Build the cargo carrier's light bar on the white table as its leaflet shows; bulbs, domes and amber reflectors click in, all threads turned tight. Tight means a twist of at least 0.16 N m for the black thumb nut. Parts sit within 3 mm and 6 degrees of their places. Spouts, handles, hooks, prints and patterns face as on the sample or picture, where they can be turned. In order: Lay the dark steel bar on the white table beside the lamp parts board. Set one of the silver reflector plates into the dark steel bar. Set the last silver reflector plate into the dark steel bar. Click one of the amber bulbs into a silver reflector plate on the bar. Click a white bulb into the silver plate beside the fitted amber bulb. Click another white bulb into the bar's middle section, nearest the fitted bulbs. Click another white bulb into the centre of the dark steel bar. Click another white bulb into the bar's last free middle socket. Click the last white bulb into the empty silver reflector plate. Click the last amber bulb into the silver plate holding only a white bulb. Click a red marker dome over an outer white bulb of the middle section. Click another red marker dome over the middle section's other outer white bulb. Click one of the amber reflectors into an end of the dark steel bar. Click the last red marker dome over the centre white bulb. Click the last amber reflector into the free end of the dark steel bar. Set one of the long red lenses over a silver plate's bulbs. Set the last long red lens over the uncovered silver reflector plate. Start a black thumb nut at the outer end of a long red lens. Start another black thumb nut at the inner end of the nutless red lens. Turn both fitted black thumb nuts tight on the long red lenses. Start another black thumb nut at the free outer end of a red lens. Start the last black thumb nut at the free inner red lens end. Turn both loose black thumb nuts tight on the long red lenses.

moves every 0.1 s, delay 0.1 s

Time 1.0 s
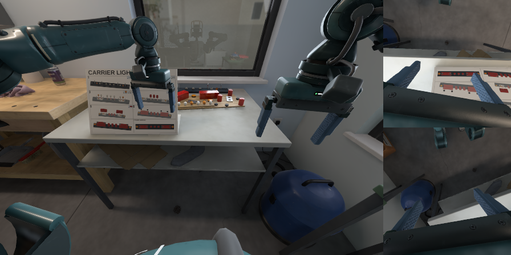C536 R553548307500600500402500522110e611506260 L467554351500600499403500523110e408509306 E513536

hold
R500498500 L500498500
R500492500e500492500 L500492500e500492500
R500483500e500483500 L500483500e500483500
R500476500e500477500 L500476500e500477500
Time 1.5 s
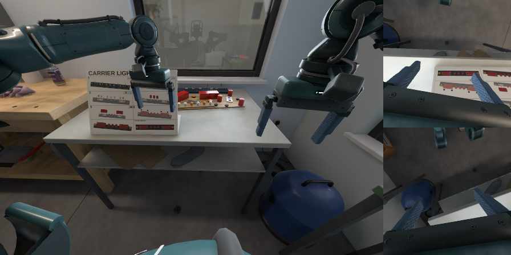C536 R553548307500600500402500522110e611505260 L467554351500600499403500523110e408509306 E513536

R500473500e499476500 L500473500e501476500
R500474500e499477500 L500474500e501477500
R500478500e500478500 L500477500e500478500
R500480500e500479500 L500480500e500478500
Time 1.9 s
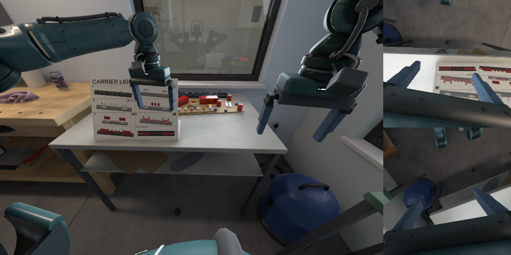C536 R553546307500600500402500522110e611505260 L467552352500600499403500523110e408509306 E513536

R500480500e500479500 L500481500e500479500
R500479500e500479500 L500479500e500479500
R500480500e500479500 L500480500e500480500
R500485500e501481500 L500485500e499482501
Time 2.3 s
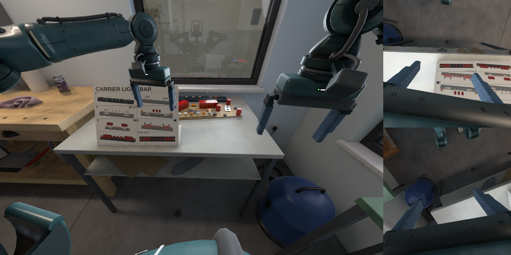C536 R553547307500600500402500522110e611506260 L467553352500600499403500523110e408510306 E513536

Re501489501 Le499489501
hold
hold
L500499500
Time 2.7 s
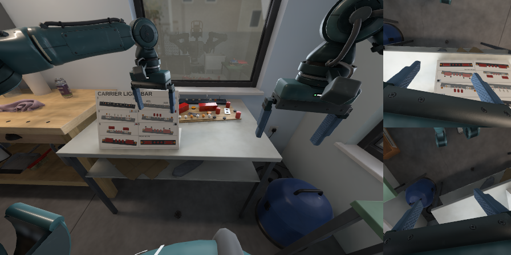C536 R553549307500600500402500522110e611506260 L467555351500600499403500523110e408509306 E513536

hold
hold
B501498504
B503496511
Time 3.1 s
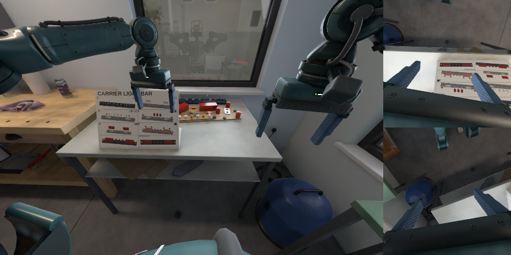C536 R553548307500600500402500522110e611506260 L468554351500600499403500523110e408509306 E513536

B505492519
B507489528
B509485536
B512482544
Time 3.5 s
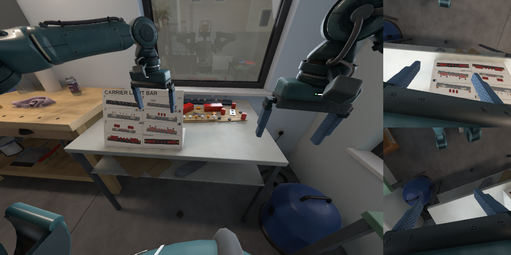C536 R553548307500600500402500522110e611506260 L468554351500600499403500523110e408509306 E513536

B514479551
B516476558
B517474565
B519472570
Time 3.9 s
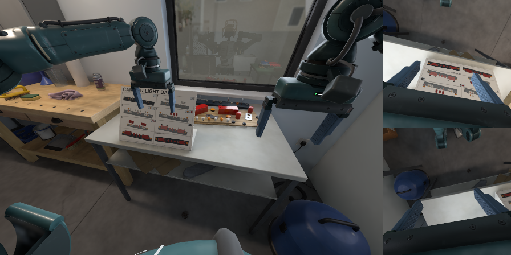C536 R553548307500600500402500522110e611506260 L467554351500600499403500523110e408509306 E513536

B521471574
B522469578
B523468581
B523466584
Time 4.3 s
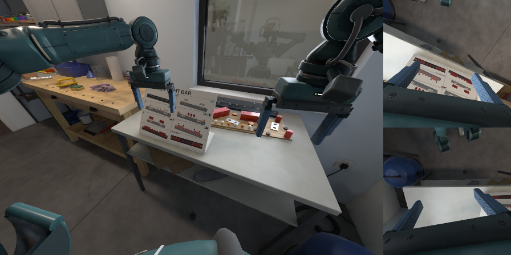C536 R553548307500600500402500522110e611506260 L467554351500600499403500523110e408509306 E513536

B524466585
B524466586
B524466586
B524467585
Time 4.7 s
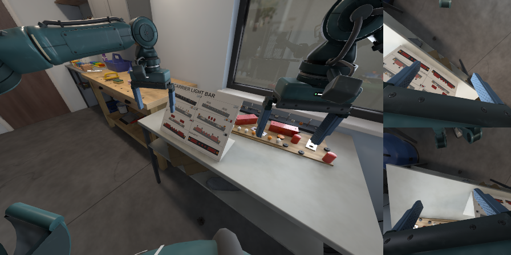C536 R553548307500600500402500522110e610506256 L467554351500600499403500523110e408509308 E513536

B523468583
B522469580
B521470575
B520471571
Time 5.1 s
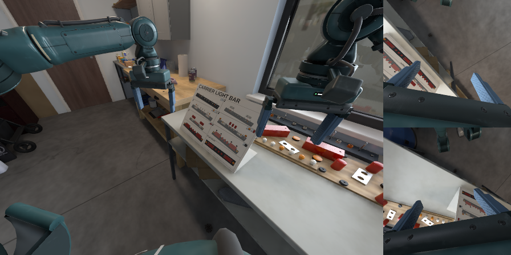C536 R553548307500600500402500522110e611506260 L467554351500600499403500523110e408509306 E513536

B518473566
B516476560
B514479553
B512481546
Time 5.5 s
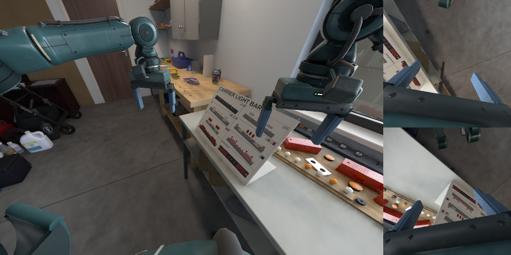C536 R553548307500600500402500522110e611506258 L467554351500600499403500523110e408509307 E513536

B510484539
B508488531
B506491522
B504495513
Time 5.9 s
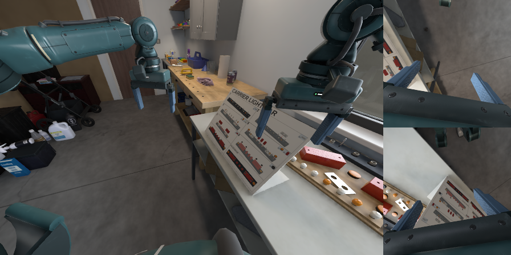C536 R553548307500600500402500522110e611506260 L467554351500600499403500523110e408509306 E513536

hold
hold
hold
hold
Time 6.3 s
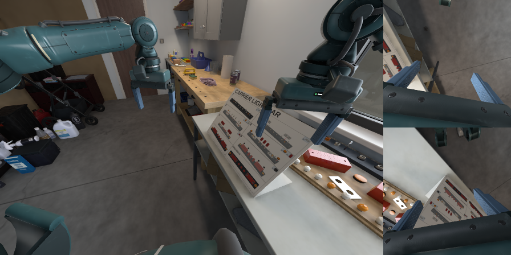C536 R553548307500600500402500522110e611506260 L467554351500600499403500523110e408509306 E513536

hold
E497500
E482503
E454507
E420513
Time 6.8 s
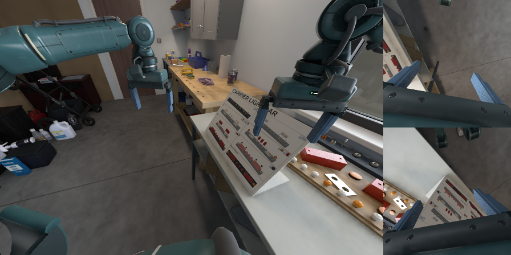C537 R548548311500600500401500516110e609506267 L460554349500600499401500516110e403509301 E509536

E388518
E364521
E353523
E354523
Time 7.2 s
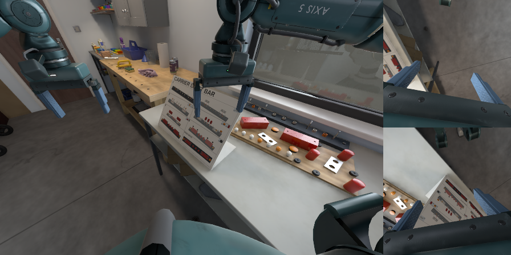C541 R501546325500600500406500465110e575504317 L405552316500600499406500466110e380507245 E480541

E368521
E393517
E429511
hold
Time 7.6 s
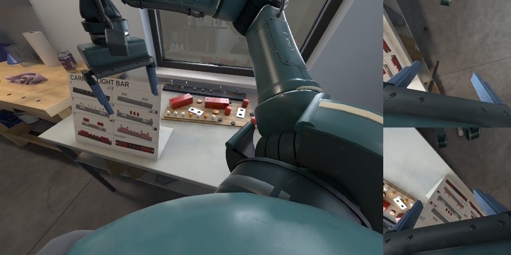C546 R455545316500600500434500425110e524502344 L375551262501600500433500425110e386506188 E452545

hold
hold
hold
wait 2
R501500501500500500460
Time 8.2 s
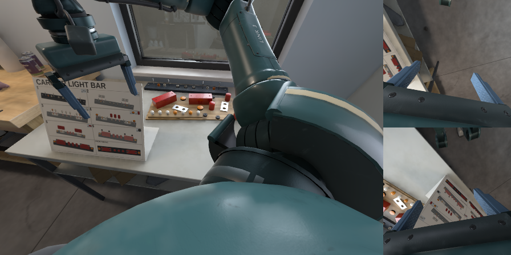C546 R451545314500600500438500421110e518502345 L374551255501600500438500422110e388505182 E448546

R507501505500501500460
R515501511501503500460
R528502520502510501460
R537502527504517502460
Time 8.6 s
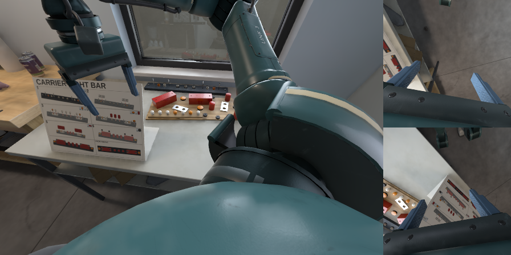C546 R457545318499600501434500425079e525504347 L374551255501600500438500422110e389505182 E448546

R542503531505526503461e551512505
R543503533506533504500e552513501
R541504535507536506500
R539505537507536507500
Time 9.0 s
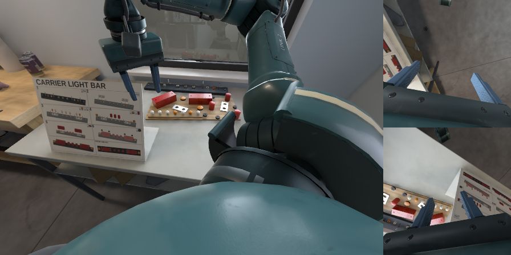C546 R472546330496599509411500455047e546511348 L374551255501600500438500422110e388506182 E448546

R536507540506536508500
R532509542505535508500
R528510544505534509500
R524512545505534510500
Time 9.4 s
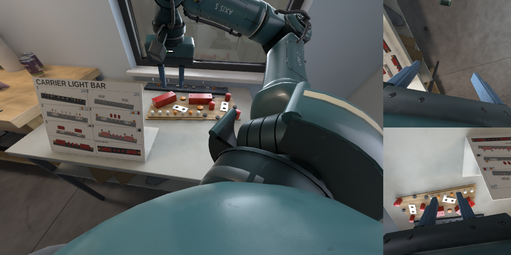C546 R486550347491598520401490505040e563523346 L373551255501600500438500422110e388506182 E448546

R519513547505533511500
R514514548505532512500
R510515550504532513500
R506516551504533514500
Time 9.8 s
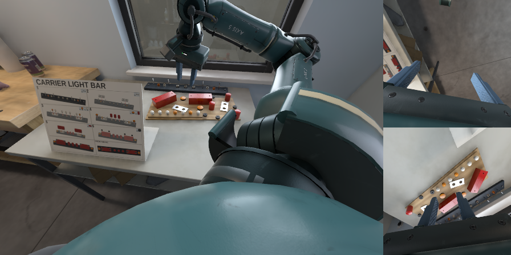C546 R494555367487594531417473549040e571532343 L374551255501600500438500422110e388506182 E448546

R502517553504533516500
R499518554504532517500
R497519554503532518500
R496518554503532519500
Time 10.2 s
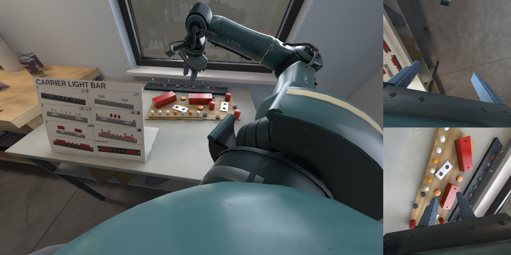C546 R495562389484589542457455578040e572535343 L374551255501600500438500422110e388506182 E448546

R495518554503532520500
R495518554502531521500
R494518554502530523500e487493506
R494518553502530524500e484492508
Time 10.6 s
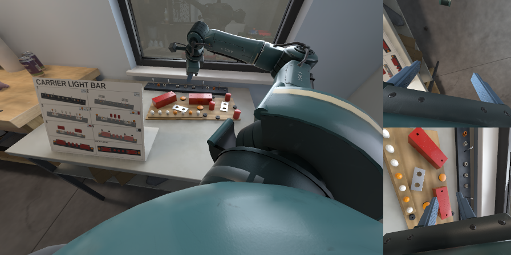C546 R493572414480582553517449585040e568534345 L374551255501600500438500422110e388506182 E448546

R494517553502529525500e481492509
R495518553501528525500
R494518553501527526500
R493521552501526527500
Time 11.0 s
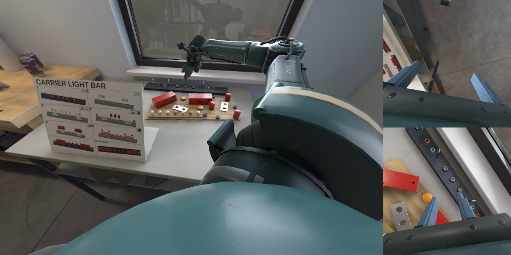C546 R492578434477575562560461570040e558531350 L374551255501600500438500422110e388506182 E448546

R493525549500525527500
R492531544500524526500
R491535537500518522500
R490536530500512516500
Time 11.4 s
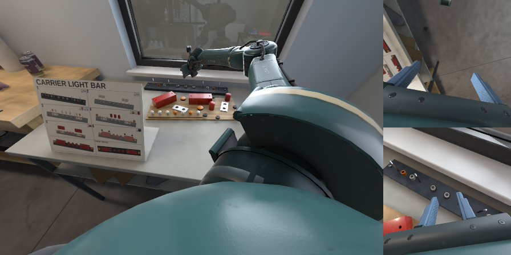C546 R489592455474566571591493540040e542537354 L374551255501600500438500422110e388506182 E448546

R492528521501507509500
R493519512
R496509505
hold
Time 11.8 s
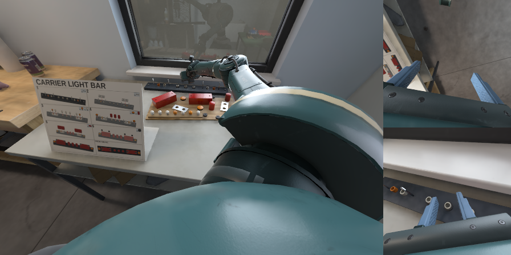C546 R488600461473563573594500534040e532545355 L374551255501600500438500422110e388506182 E448546

hold
R498500500
hold
hold
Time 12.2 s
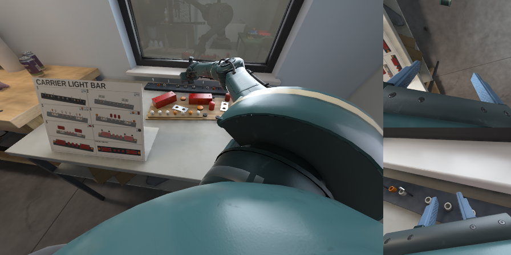C546 R487601461473563573594500535040e531545355 L374551255501600500438500422110e388506182 E448546

R499504500
R499509500
R498515500499500501500
R498518500
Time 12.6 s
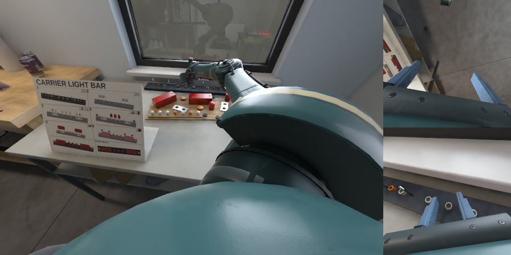C546 R487603461473563573594500535040e529548355 L374551255501600500438500422110e388506182 E448546

R498516500
R499511500
R499506500
R500502500
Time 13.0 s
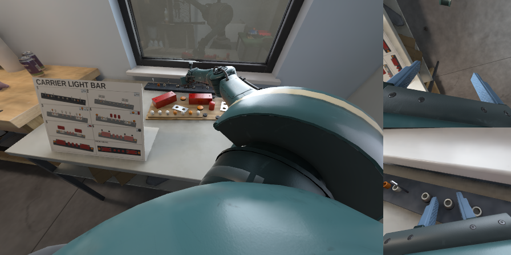C546 R486609461472564572594501535040e526552354 L374551255501600500438500422110e388506182 E448546

hold
R500499500500500500460
R500500500
hold
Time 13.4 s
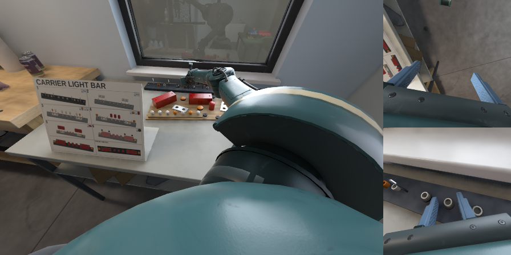C546 R486609461472564572594501535028e526552354 L374551255501600500438500422110e388506182 E448546

hold
hold
hold
hold
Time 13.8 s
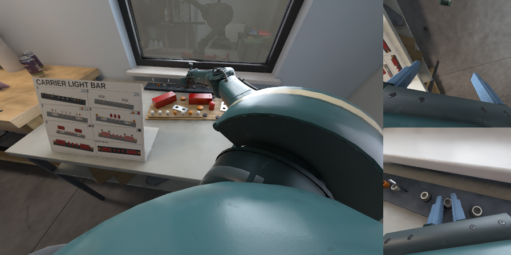C546 R486609461473564572594501535017e526552354 L374551255501600500438500422110e388506182 E448546

hold
R500497500
R499493500
R499488499
R499482498
R500477497
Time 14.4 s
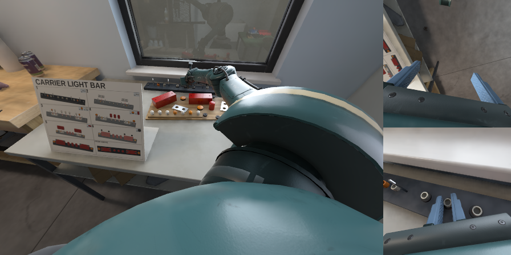C546 R486607460473565571594501534017e528549354 L374551255501600499438500422110e389505181 E448546

R500475494
R500482495
hold
R499495499501500501500
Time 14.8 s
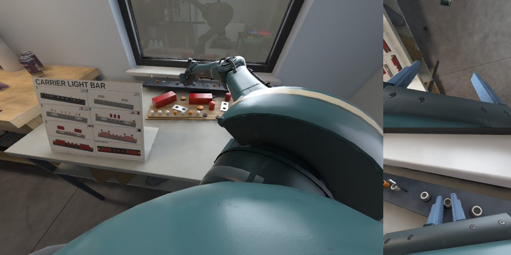C546 R486602459473565571594501535017e533544355 L374551255501600500438500422110e388505182 E448546

hold
hold
hold
hold
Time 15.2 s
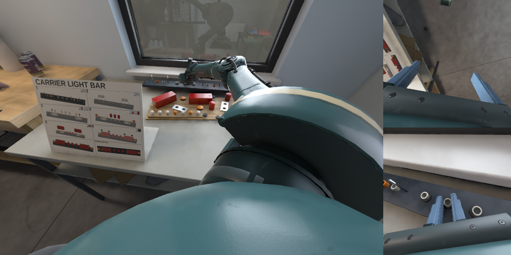C546 R486602458473564572594501534017e533544355 L374551255501600499438500422110e389505182 E448546

R501494500
R501492500502500501500
hold
hold
hold
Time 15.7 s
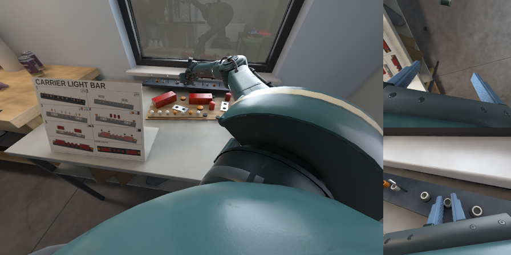C546 R486601459472563572594502534017e534544355 L374551255501600499438500422110e388505182 E448546

R501488496
R503480493
R507468487500498500500
R511462482500496500500
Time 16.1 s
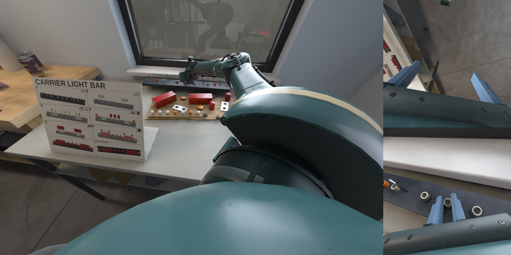C546 R487598457473564572594501534017e540539354 L374551255501600499438500422110e389505181 E448546

R518464477500495501500
R526473473500494501500
R533485471500494500500
R536491471500494500500
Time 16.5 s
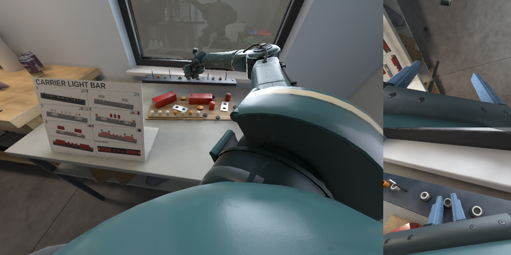C546 R496586447467565568591501542017e560536349 L374551255501600499438500422110e388505182 E448546

R537494470500494500500
R537493470500493500500
R537493470500493500500
R537493470501494500500e537519468
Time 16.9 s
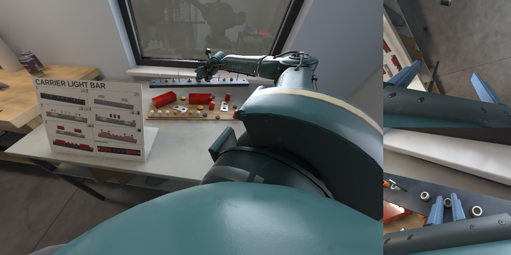C546 R512586435462567564586501551017e579540338 L373551255501600499438500422110e388505182 E448546

R537493469501494501500e534521467
R536494468501493501500e530521466
R534494466501493501500e527519464
R532494464501494500500e524517463
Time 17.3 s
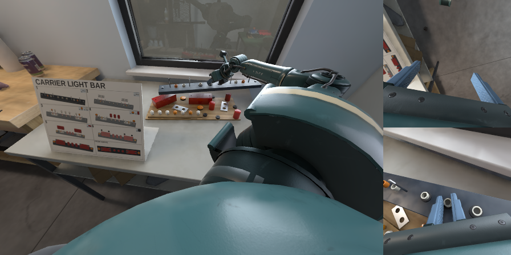C546 R528586423455567559580501559017e592549323 L373551255501600499438500422110e388505182 E448546

R527493462501494501500e521516462
R524494459501493501500e519515460
R518494456502493501500e516513460
R514495455502494501500e514511459
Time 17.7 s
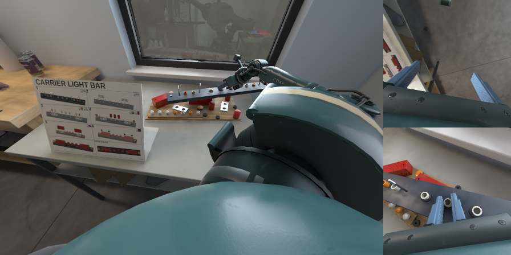C546 R539586407450567555574501567017e600555307 L373551255501600499438500422110e388505182 E448546

R508495453502494501500e511510459
R503496451501493501500e508510460
R497496451501493501500
R493497451501493502500
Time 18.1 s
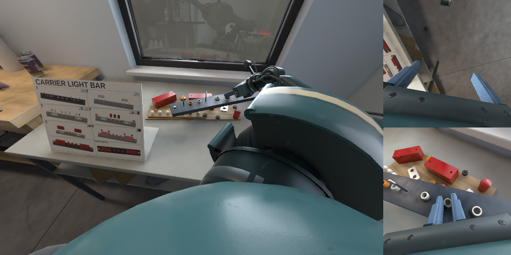C546 R543586388445567551568500573017e604559290 L373551255501600499438500422110e388505182 E448546

R488497452502493502500
R486497453502492502500e506482465
R487497459502493502500e510446474
R490496466501495501500e509420487 Le500500500
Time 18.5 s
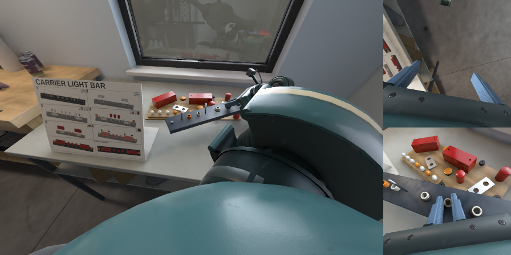C546 R538587369439565546560500580017e606551276 L373551255501600499438500422110e388505182 E448546

R492497471501496501500e501410497
R493497475501496501500e493420504
R496497482e489441508
R497496487e488456508
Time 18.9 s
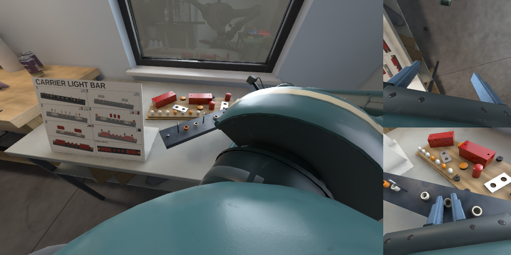C546 R534588358435563542555501583017e605519277 L374551255501600499438500422110e388505182 E448546

R497497487501499500500e487463509
R498498487e487468509
R497497486500499500500e486470509
R498497487e484471509
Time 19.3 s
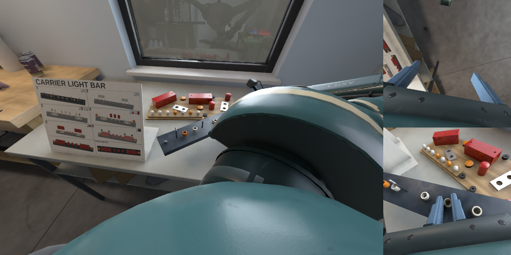C546 R533589353435563542555500584017e600505281 L373551255501600500438500422110e388506182 E448546

R496497485e483472511
R497496486e481473513
R498496489e485480510
Re491490505
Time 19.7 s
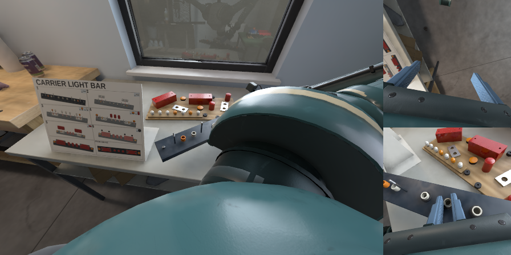C546 R531589348435564542555500584017e594495286 L374551255501600500438500422110e388506182 E448546

hold
hold
hold
hold
hold
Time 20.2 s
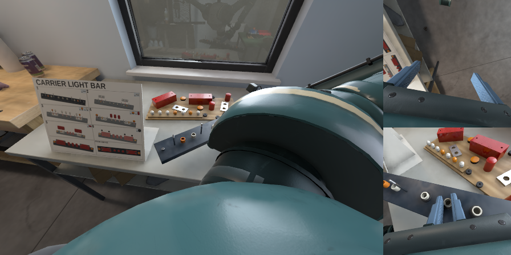C546 R531589348435563542554500584017e593494287 L373551255501600500438500422110e388506182 E448546

R500497498
hold
R500497498
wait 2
R498505498
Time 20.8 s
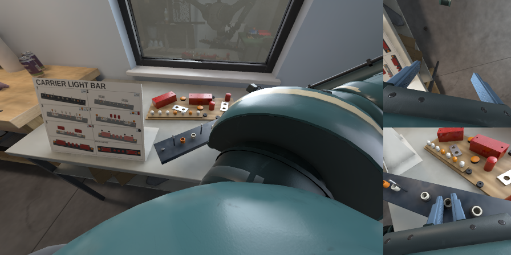C546 R531589348435564542554500584017e594495287 L373551255501600500438500422110e388506182 E448546

R497515498502500501500
R496526497
R496531497
R495529496
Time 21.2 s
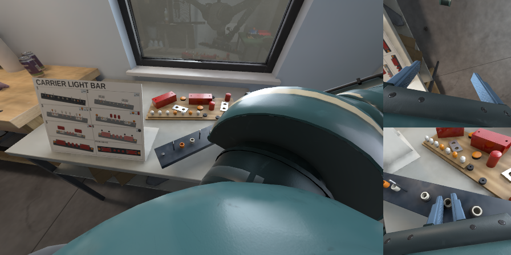C546 R529602347435563543555499584017e602510287 L373551255501600500438500422110e388506182 E448546

R496522497
R498513498
R500507498
R501504498
